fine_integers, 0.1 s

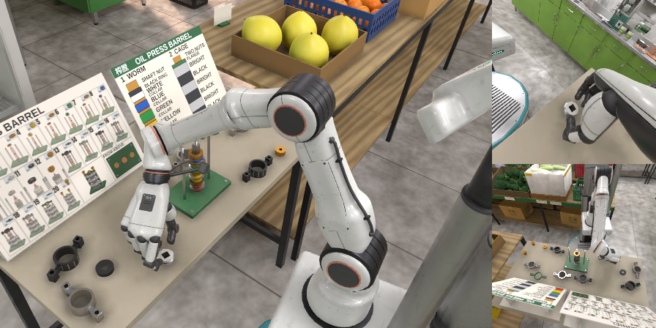R 494 74 19, -14 -2 -99, -13 99 0, 30, tips 23 30 157, 23 102 159, 9 62 106, -14 57 93, -31 56 84. Base. Camera 73 635 959, 27 -69 -67, -91 -41 6
49410,7354,1944,2018,-29932,105,3029,2261,3041,15721,2266,10245,15923,894,6154,10577,-1382,5709,9337,-3067,5587,8405,0,0,0

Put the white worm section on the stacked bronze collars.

49428,7581,626,2299,-29916,124,3100,2216,2983,15779,2260,10223,15845,895,6155,10589,-1388,5760,9291,-3044,5589,8410,16,3,4
